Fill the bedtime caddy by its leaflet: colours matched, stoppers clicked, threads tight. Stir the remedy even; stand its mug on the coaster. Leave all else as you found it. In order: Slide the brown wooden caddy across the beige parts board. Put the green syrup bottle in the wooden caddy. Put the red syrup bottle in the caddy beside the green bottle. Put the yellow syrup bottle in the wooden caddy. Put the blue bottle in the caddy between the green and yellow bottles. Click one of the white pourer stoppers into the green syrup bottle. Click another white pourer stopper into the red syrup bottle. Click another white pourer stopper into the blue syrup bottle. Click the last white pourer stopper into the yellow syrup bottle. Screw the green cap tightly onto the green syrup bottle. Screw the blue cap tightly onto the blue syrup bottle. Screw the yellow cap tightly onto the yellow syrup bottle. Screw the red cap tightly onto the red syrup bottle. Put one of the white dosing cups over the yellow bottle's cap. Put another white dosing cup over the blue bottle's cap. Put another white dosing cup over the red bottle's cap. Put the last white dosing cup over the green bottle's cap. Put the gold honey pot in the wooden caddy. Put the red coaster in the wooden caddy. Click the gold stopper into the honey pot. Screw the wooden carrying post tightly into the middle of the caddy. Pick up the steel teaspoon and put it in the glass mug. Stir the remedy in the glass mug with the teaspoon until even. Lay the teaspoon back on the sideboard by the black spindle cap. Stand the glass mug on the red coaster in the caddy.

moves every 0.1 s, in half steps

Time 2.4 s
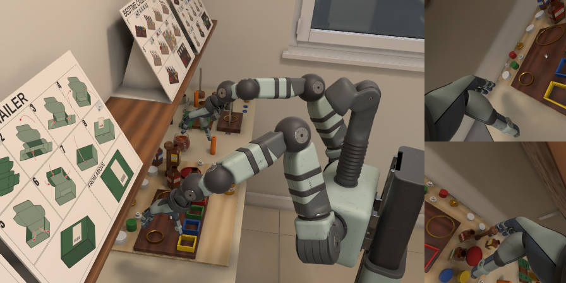C530 R499682572501600500409501542080t513490603i518589604m503590605r489590602e590634573 L480702480500600499591500458080t513510603i518411604m503411605r489410602e561630487

R503498499 L503498499
B501497505
B503490519
B507481537
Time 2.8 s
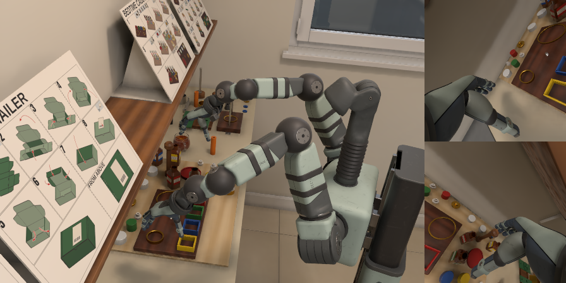C530 R497682569501600501408501538080t513490603i518589604m503590605r489590602e588634574 L482702477500600500592499462080t513510603i518411604m503411605r489410602e561630488

B510473552
B512468561
B512467563
B511469558
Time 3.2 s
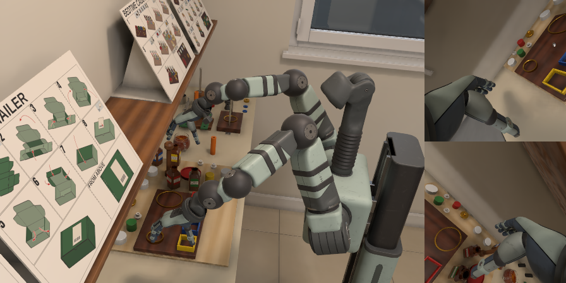C530 R487682562501600500402501521080t513490603i518589604m503590605r489590602e577634581 L489702467500600499598499479080t513510603i518411604m503411605r489410602e565630491

B509475547
B506484531
B502493514
L502500497
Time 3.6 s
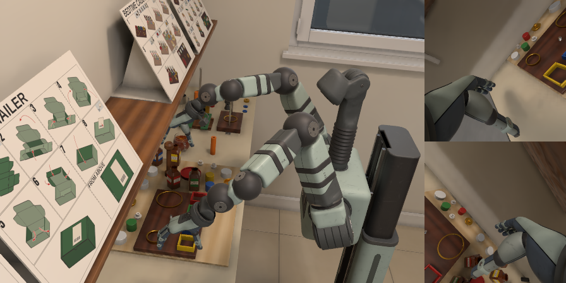C530 R484682557501600500401501513080t513490603i518589604m503590605r489590602e570634585 L493702463501600499599499487080t513510603i518411604m503411605r489410602e568630494

hold
hold
hold
hold
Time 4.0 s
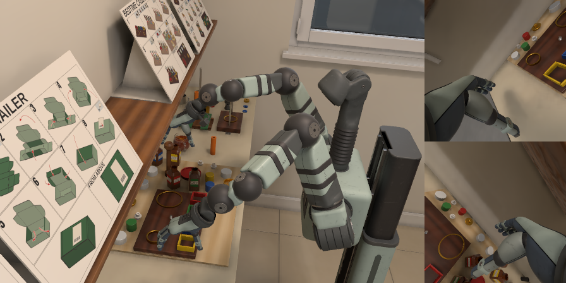C530 R484682557501600501401501513080t513490603i518589604m503590605r489590602e570634584 L493702463501600500599499487080t513510603i518411604m503411605r489410602e567630494

hold
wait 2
L501500503
L497506505
L493512508501502498500e493500484
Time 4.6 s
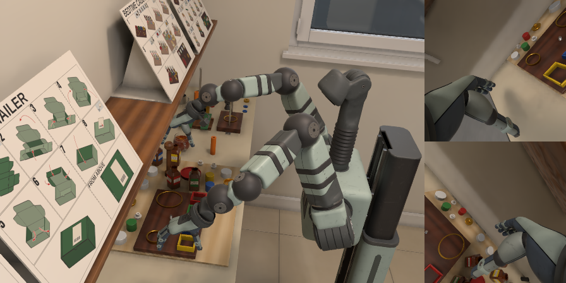C530 R484682557501600501401501513080t513490603i518589604m503590605r489590602e570634584 L492703463500600500599499487080t513510603i518411604m503411605r489410602e567630494

L489518510504502498500e495496474
L485522514504502498500e491496472
L480526521504502498500e489498468
L477528531507504497500e488500462
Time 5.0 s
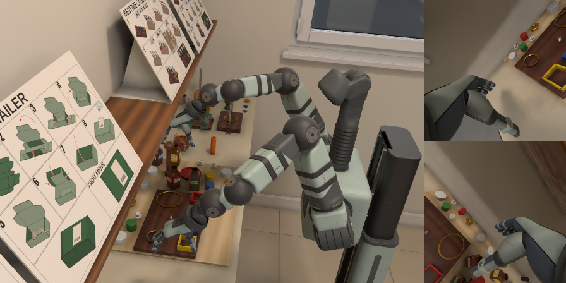C530 R484682557501600501401501513080t513490603i518589604m503590605r489590602e570634585 L489708467503600502599498485080t513510603i518411604m503411605r489410602e566629488

L475528538508506498500e487500455
L472524544507504500500e488500451
L470518550508504502500e490502447
L476512551508504502500e493504442
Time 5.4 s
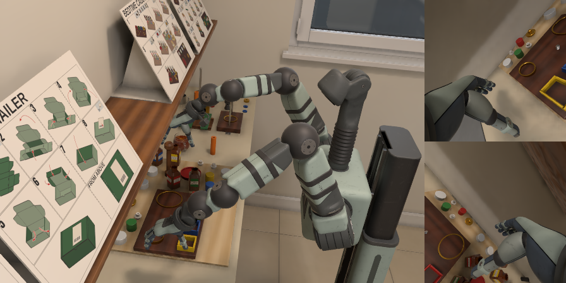C530 R484682557501600501401501513080t513490603i518589604m503590605r489590602e570634585 L482713476504600509598498481080t513510603i518411604m503411605r489410602e564629477

L482508545e495506434
L490502532499500502500e498508429
L498496520496500502500e501510428
L506490513495500501500e503514429
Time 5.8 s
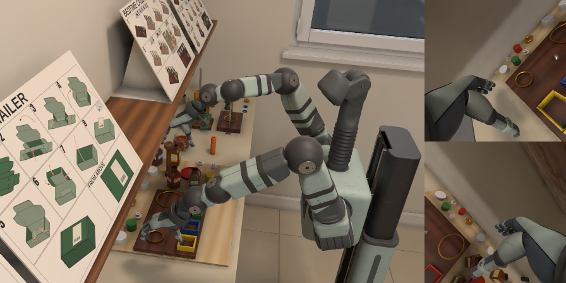C530 R484682557501600501401501513080t513490603i518589604m503590605r489590602e570634584 L479714483503599510598499481080t513510603i518411604m503411605r489410602e564631462

L512482507493498500500e504518430
L517472503493498500500e506520431
L523462497493498500500e509522435
L526458492493498500500e509524438
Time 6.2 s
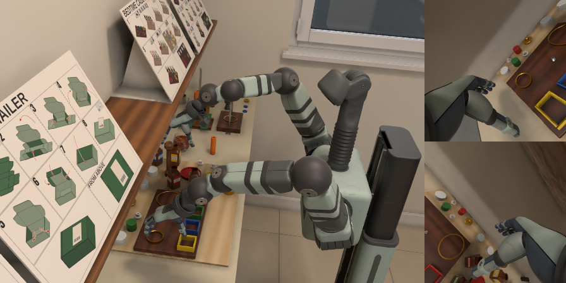C530 R484682557501600501401501513080t513490603i518589604m503590605r489590602e570634585 L483708484502600505598499482080t513510603i518411604m503411605r489410602e566635447

L527454486495498501500e508526444
L530454481495498501500e510528448
L532456477495498501500e509528454
L533458476496496500500e509526458
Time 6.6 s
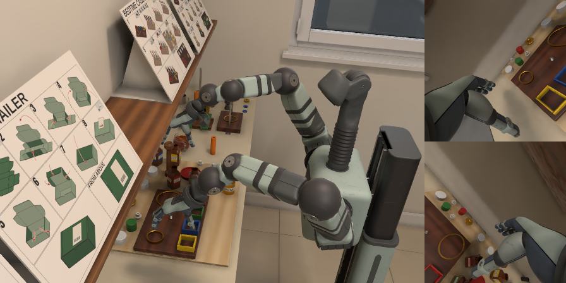C530 R484682557501600501401501513080t513490603i518589604m503590605r489590602e570634584 L489699480501600502599500483080t513510603i518411604m503411605r489410602e569641434

L532462475e508522467
L530468474497496501500e508522472
L525474478e506518478
L522478483e503514483
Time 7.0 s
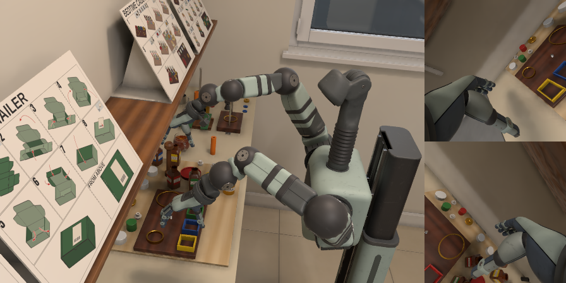C530 R484682557501600501401501513080t513490603i518589604m503590605r489590602e570634584 L495692474500600501599500486080t513510603i518411604m503411605r489410602e571645428

L516484489498498499500e502508489
L509492493e499504497
hold
L503498502
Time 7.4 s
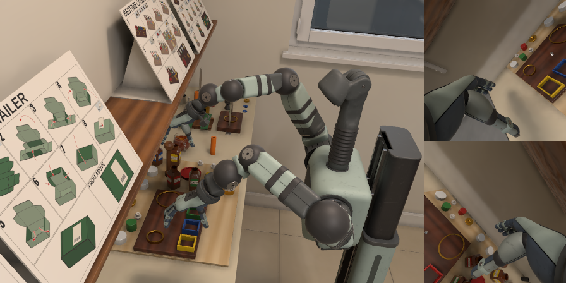C530 R484682557501600501401501513080t513490603i518589604m503590605r489590602e570634584 L497690472501600500599499487080t513510603i518411604m503411605r489410602e572647426

hold
hold
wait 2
L502498504
hold
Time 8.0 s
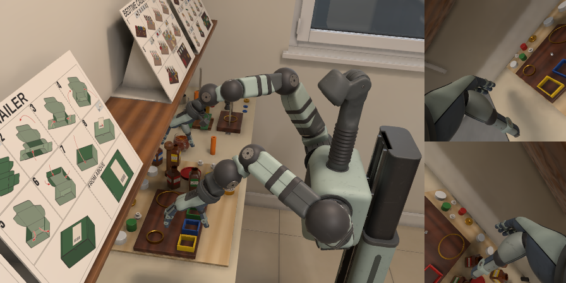C530 R484682557501600501401501513080t513490603i518589604m503590605r489590602e570634584 L497690472501600500599499487080t513510603i518411604m503411605r489410602e572647426

hold
L503498502
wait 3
Li501500500r500509501
Lm501500500r500536496
Li502500500m502500500r502553473
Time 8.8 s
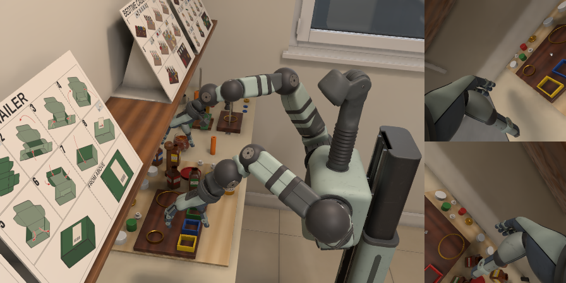C530 R484682557501600501401501513080t513490603i518589604m503590605r489590602e570634584 L497690472501600500599499487080t513510603i518411604m504411605r489424603e572647426

Lr502543457
Lr502520463
hold
Lr500501494
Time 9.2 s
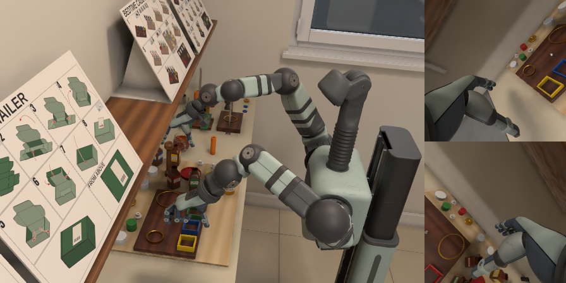C530 R484682557501600501401501513080t513490603i518589604m503590605r489590602e570634584 L497690472501600500599499487080t513511603i520411604m505411605r491467560e572647426

Lr500499496
hold
Ri501500500r500491501 Lr500499498
Rm501500500r500464495
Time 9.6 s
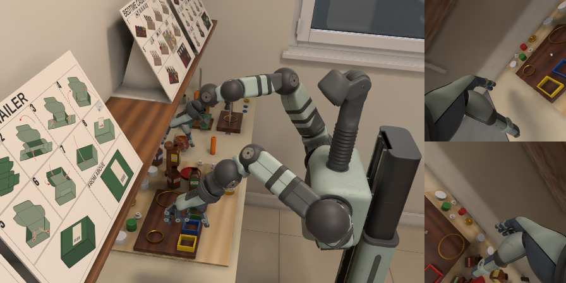C530 R484682557501600501401501513080t513490603i518589604m503590605r489588603e570634584 L497690472501600500599499487080t513511603i520411604m505411605r491466556e572647426

Ri502500500m502500500r502447473
Rr502458456
Rr502482464
Rr501496482
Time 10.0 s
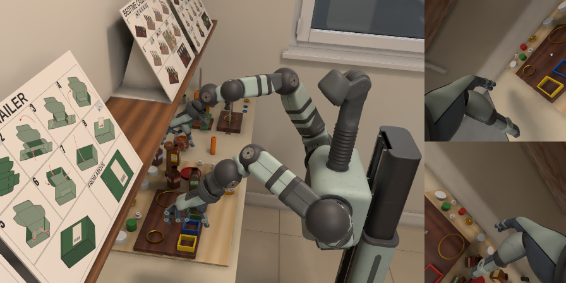C530 R484682557501600501401501513080t513490603i520589604m505590605r491534563e570634584 L497690472501600500599499487080t513511603i520411604m505411605r491466556e572647426

Rr500499494
Ri500499501r500500495 Li500501501
R506506501t500503501i500494501m500496500 L501502505t500496501i500506501m500504500
R512516500t500507501i500490501m500493500 L500512512t500493501i500510501m500507500
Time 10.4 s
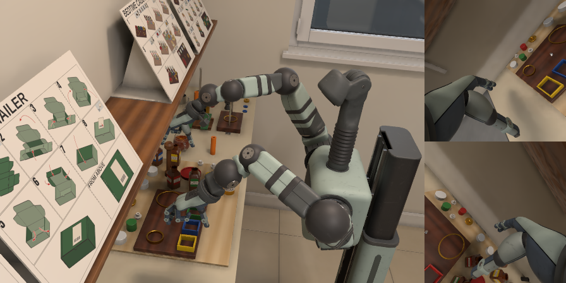C530 R484682557501600501401501513080t513490603i520586605m505589605r491534556e570634585 L497690472501600500599499487080t513510604i520414605m505411605r491466556e572647426

R517522499t500510501i500489500m500490500 L499518518500502500500t500490501i500511500m500510500
R520528498500498500500t500511500m500489500 L497522521t500490500m500511500
R522530499t500511500i500494499m500489500 L498524522t500490500i500506499m500511500
R522532499500498500500t500511500i500493500m500489500 L498524522499502502500t500489500i500507500m500511500
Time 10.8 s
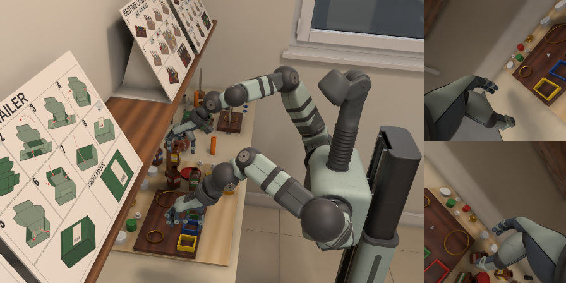C530 R488688556501600501401501513059t513503604i520574605m505575605r491534555e571634589 L496695476501600500599499486059t513497604i520426605m505425605r491466556e569647427

R523532497t500511500i500490500m500489500 L498524522t500489500i500510500m500511500e474514501
R521530496t500511500i500489500m500489500 L497524521t500489500i500511500m500511500e471518499
R520532498498498499500t500511500i500489500m500489500 L496526519t500489500i500511500m500511500
R520532498t500506499i500497499m500497499 L498524520500502500500t500492500i500505500m500505500
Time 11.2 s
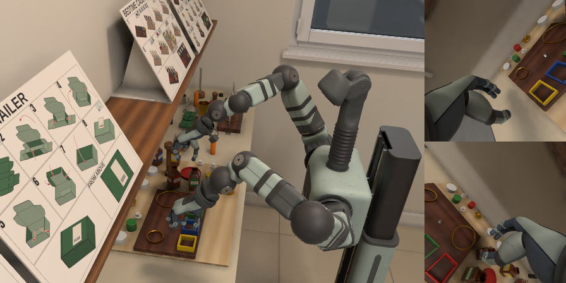C530 R492696555501600501401501511032t513516605i520561605m505562605r491534555e571634592 L495701480500600500599500485033t513484605i520438605m505438605r491466556e564649428

R522532499t502522494i499489497m500489496r500500498 L498524522t500497500i500504500m500504500
R523530497500498500500t500499500i500498500m500498500r500500501 L498524522t500501500m500501500
R523532497t499498501r500500501 L497524521t501490497i500507498m500507498r500500498
R520532498t500509497i500496499m500495499r500500499 L497524521500502500500t500499500i500501500m500501500r500500499
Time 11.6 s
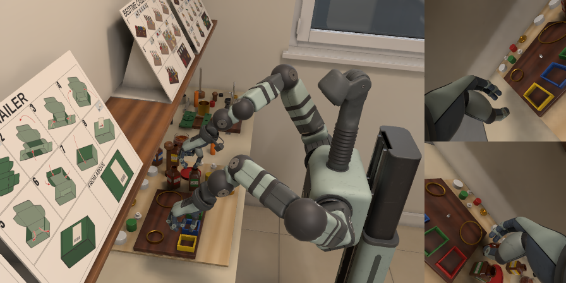C530 R496703554501600500401501510021t513523604i519557605m505557605r491534555e571635595 L494706485500600500599499484023t513479604i520444605m505443605r491466555e561649430

R520532498t500498501i500501501m500501501r501500500 L498524522t500494499i500503499m500503499
R520530498500498500500m500502501r500500501 L499524521t499503501i500497501m500497501r500500501
R522530499r500500501 L498524520
R522532499500498500500 L497524521500502500500
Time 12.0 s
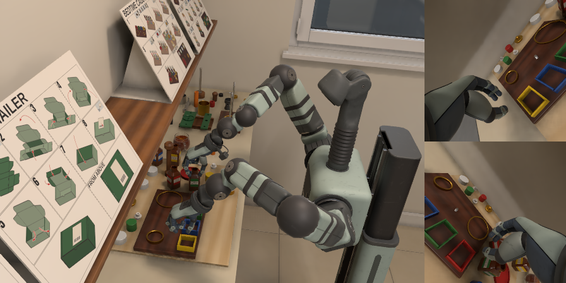C530 R500710554501600501400501509022t513522604i519557606m505557605r492534556e570635596 L493712489501600500599499483022t513478604i520443605m505443605r491466555e557650433

R520532498 L497524521
R520532498 L498524520
R521532496500498500500 L498524520502502501500
R521530496 L498524520
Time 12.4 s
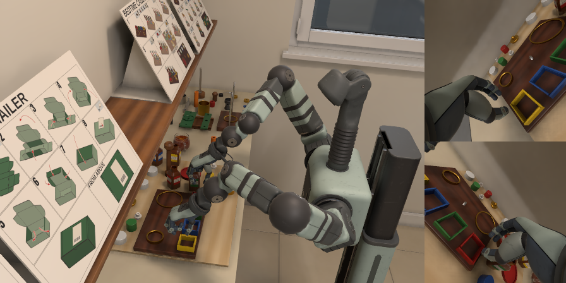C530 R504717553501600501400501508023t513521605i519558606m505558605r492534556e569637596 L491718493501600500598499482024t513479604i520442605m505442605r491466556e554650436

R521532496 L497524521
R520532498498498499500 L498524520
R519528500e485512505 L498522520
R516522500e486510503 L500518516500502500500
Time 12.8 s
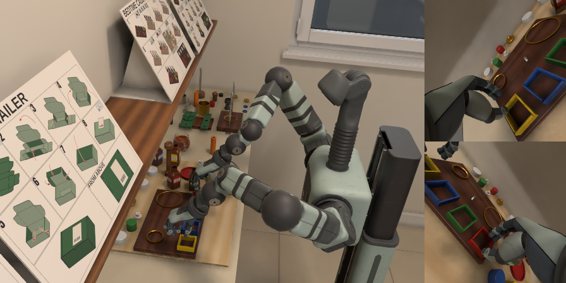C530 R508724552502600500400502507023t513521605i519558606m505558605r492534556e567638597 L490723498501600500598499482024t513479604i520442605m505442605r491466556e550651439

R512514500e491506499 L501510510
R505504499e497504498 L501504503
L502500501
hold
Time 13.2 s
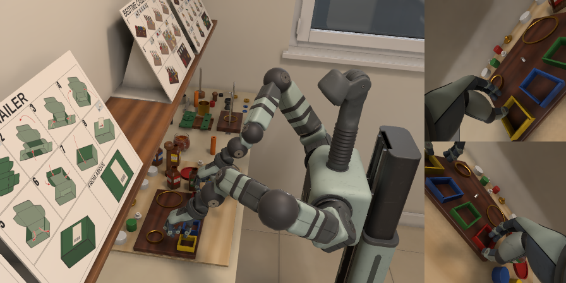C530 R510726552502600500400502507023t513521605i519558606m505558605r492534556e566639596 L490725499501600500598499481024t513479604i520442605m505442605r491466556e548652440

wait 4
R503498502
hold
hold
R502500501
R503508499 L501506498
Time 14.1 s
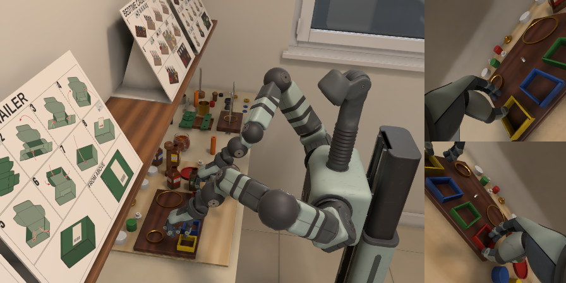C530 R510726552502600500400502507023t513521605i519558606m505558605r492534556e566639597 L490725499500600500598500481024t513479604i520442605m505442605r491466556e548652440

R504516498 L499514497
R503524499 L499520497
R501528498502498501500 L501524498
R503526499 L503522499
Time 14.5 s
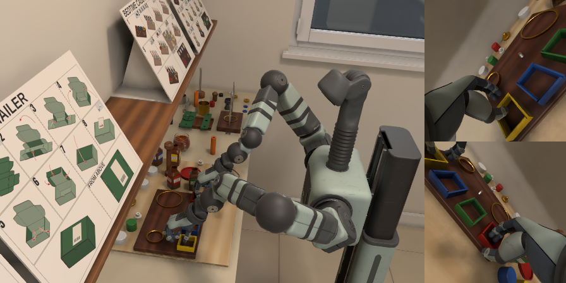C530 R510731551502600501400502506023t513521605i519558606m505558605r492534556e563641595 L490730498501600500598499481024t513479604i520442605m505442605r491466556e547654440

R502516501499500502500 L502514501
R502506501 L502506501
hold
hold
Rt500503500i500496500m500498500 Lt500498500i500502500m500502500
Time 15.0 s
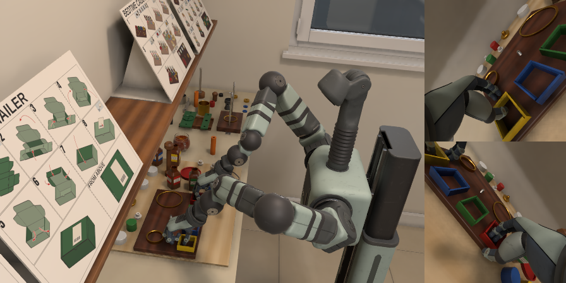C530 R510733551501600500400501506023t513521605i519558606m505558605r492534556e562641595 L490731498501600500598500481024t513479604i520442605m505442605r491466556e546654440

Rt500506500i500493500m500495500 Lt500495500i500506500m500505500
Ri500493500m500495500 Lt500495500m500505500
Rt500505500i500493499m500495500 Lt500496500i500506500m500505500
Rt500505500i500493499m500495500 Lt500496500i500506500m500505500
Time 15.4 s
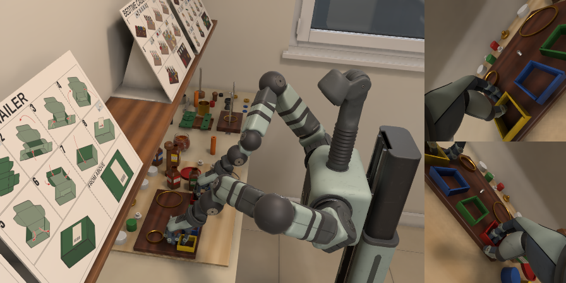C530 R510733551501600500400501506011t513527605i520550606m505552605r492534556e562641595 L490731498501600500598500481013t513474604i520448606m505447605r491466556e546654440

Rt500505500i500494500m500495500 Lt500496500i500506500m500505500
Rt500505500m500495500 Lt500496500i500506500m500505500
Rt500505500i500500499m500494500 Lt500496500i500506500m500506500
Rt500501500i500501499m500494500 Lt500501500m500506500
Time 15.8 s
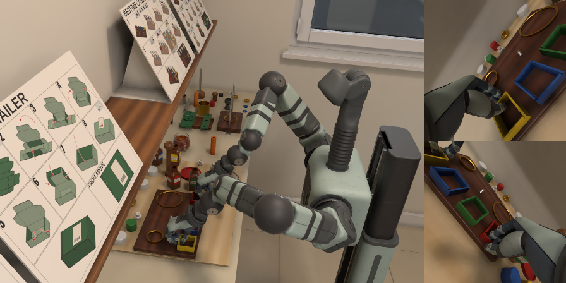C530 R510733551501600500400501506002t513532605i520547606m505546606r492534556e562641595 L490731498501600500598499481004t513471605i520455606m505454606r491466556e546654440

Rt500505498i499494498m500498498 Lt500496499i499503499m500502499
Rt501513495i498489497m499495496r500500498 Lt501488496i498507497m500503497r500500498
Rt502521491i497487496m499492494 Lt502479492i497509495m499506495
Rt502522490i497487495m499491495r500500497 Lt502478491i498510495m499507496r500500497
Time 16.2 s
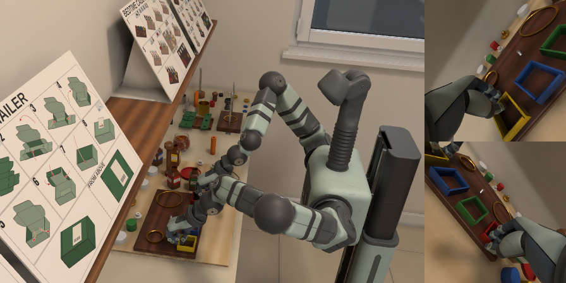C530 R510733551501600500400501506000t513533605i520545606m505545605r492534554e562641595 L490732498501600500598499481000t513469604i519456606m505457604r491466554e546654440

Li498511495
Rr500500498 Lr500500498
Rr500500498 Lr500500498
Rr500500498 Lr500500498
R504500500 L503498502
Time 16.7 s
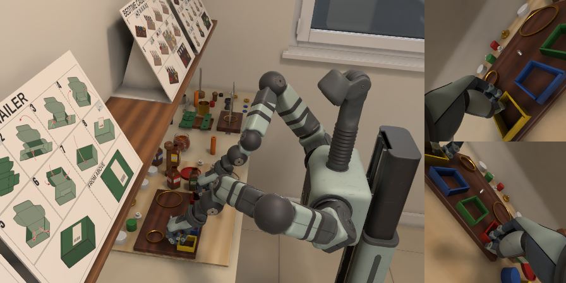C530 R510733551501600500400501506000t513533604i520545606m504545605r492534551e562641595 L490732498501600500598499481000t513469604i522457605m504457604r491466551e546654440

R514500499r500500498 L513498501r500499498
R529500499 L528498500
R544500496 L544498496500500500500
R555500493t502520491i497486494r500501498 L554496495i495512495r500499498
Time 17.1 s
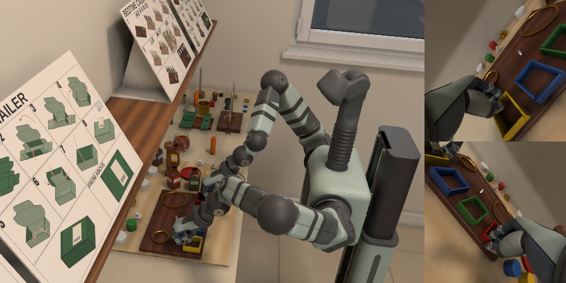C530 R516733551501600500400501507000t513533604i520545606m504545605r492534549e564640594 L495732497500600500598500481000t513469604i522456605m504457604r491465549e548654438

R558500493 L557498494
R556500492 L556498496
R555500491i493487494m501493496r500501499 L556496496
R552498491 L551496496
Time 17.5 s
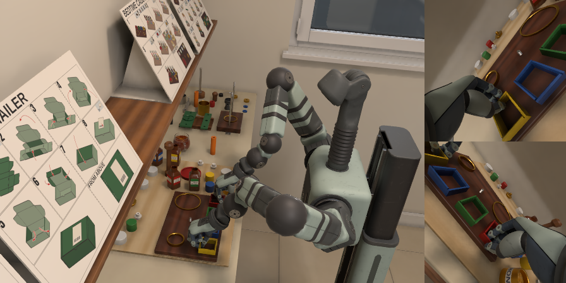C530 R527733550501600500400501507000t513532604i523545606m505544604r492535547e568636591 L507732496500600500598500481000t513469604i523457606m504457604r491464547e552652436

R541500494e507494492 L538498499i494513494r500499499
R525500497t501517493i496490496m499495498 L525498501t501484494i495510496m500505498
R513500498t501506498i499496499m499498499 Lt500494498i498503499m500502499r500500501
Rt501500500i501500500m499500500 Lt500501500i499500500m500499500r500501501
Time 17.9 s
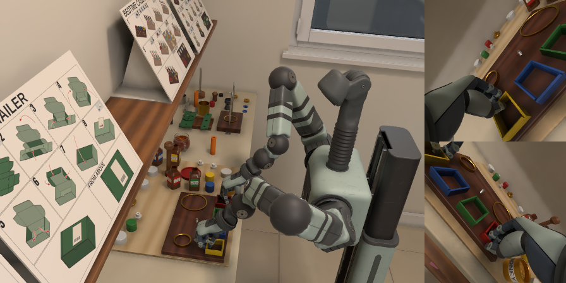C530 R531733549501600500400501507001t513532604i522546606m505545605r492536547e569635589 L511731495500600500598500481001t513469604i522456606m504456605r491464547e554650435

R504500500t501499500i501500500m500500499 Li500499500
Rt500499500i500500499m500500499 Lt500501500m500499500
Rt500499500i500500499m500500499 L504498500i500499500
Rt500497500i500502499m500502500 Lt500503500i500498499m500497500
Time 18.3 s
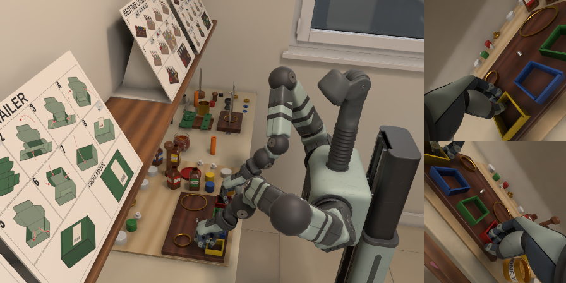C530 R531733549501600500400501506004t513531605i523548606m505547604r492536547e569635590 L511731495500600500598500481004t513471604i523454606m504454605r491465548e554650435

Rt500494500i500507499m500507500r500499503 Lt500506500i501492499m500492500r500501502
Rt500491500i499511499m500512501r500498505 Lt500508500i498486499m500488500r500501504
Rt500494500i498509500m500509501r500498505 Lt500505500i498490499m501492500r500501505
Ri498504500m500504501r500499505 Li497496500r500501505
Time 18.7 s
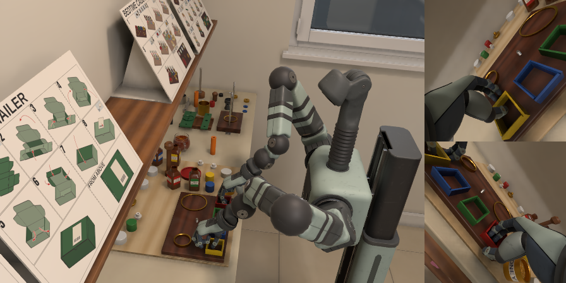C530 R531733549501600500400501506022t513523605i522558605m505557605r492533552e569635590 L511731495500600500598500481022t513478604i521442605m505444605r491466552e554650435

Ri498500500r500500504
Ri499499500m500499500 Li499501501r500500502
hold
Li500501500m500500501r500500501
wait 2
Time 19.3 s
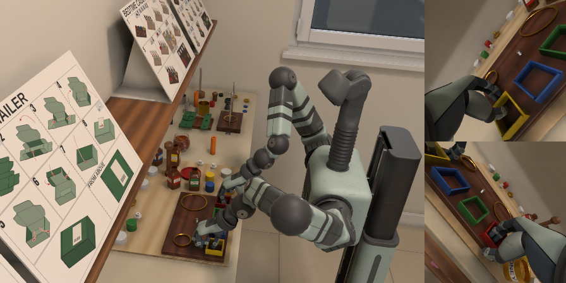C530 R531733549501600500400501506022t513522605i520557605m505557605r492534555e569635590 L511731495500600500598500481022t513478604i520443605m505444606r491466555e554650435

R499486502t500496500i500503500m500503500 L502488501
R495474504t500493500i500506500m500507500 L502474504
R487466511500498500500t500490500i500509500m500510500 L502456504
R478462517500496500500t500489500i500511500m500511500 L502440501
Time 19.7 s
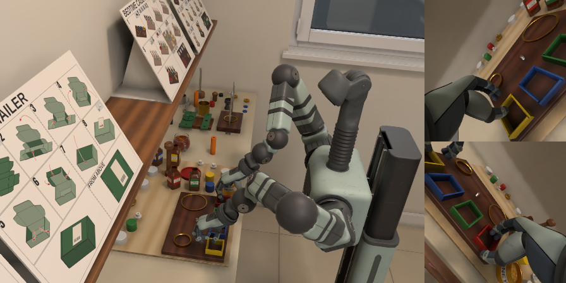C530 R529727550501600500400501505037t513514605i520565605m505565605r492534555e572634593 L511725495500600500598500481022t513478604i520444605m505444606r491466555e557648434

R470466519500496500500t500488500i500511500m500511500 L500422500500498500500
R466470522500496500500t500488500i500511500m500511500 L499410502e530484492
R463474522500496500500 L501404503e522490494
R462476524500496500500 L502406501e523486500
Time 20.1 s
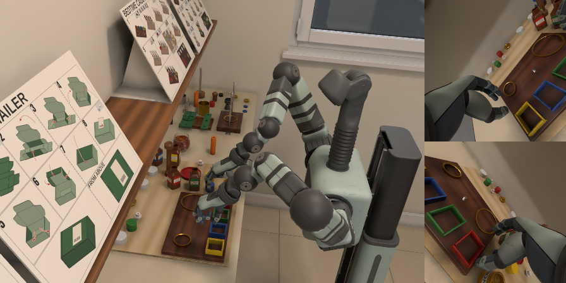C530 R521721555502600500400502502062t513502605i520577605m506577605r492534555e574635601 L511706495500600500598500482022t513478604i520443605m505444606r491466555e564645432

R462478524500496500500 L500408500e528478508
R462480524500496500500 L500410500e527476514
R461482526500496500500 L502422501e521478515
R460482527 L502440501e514482515
